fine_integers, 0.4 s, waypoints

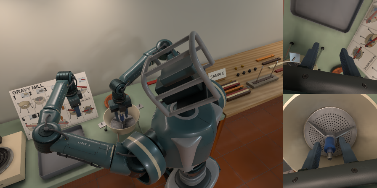R 381 33 144, 1 1 -100, -38 -92 -1, 40. L 519 204 221, 0 0 -100, 97 -25 0, 47. Base. Camera -227 455 925, 55 -52 -65, -71 -70 -4
38060,3305,14358,-30748,6093,-112,4019,51878,20416,22061,24854,19160,-22,4655,0,0,0

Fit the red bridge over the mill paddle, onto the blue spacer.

38035,3307,14686,-30742,6083,-96,4975,51874,20406,22082,24853,19158,-18,4655,-8,-6,0
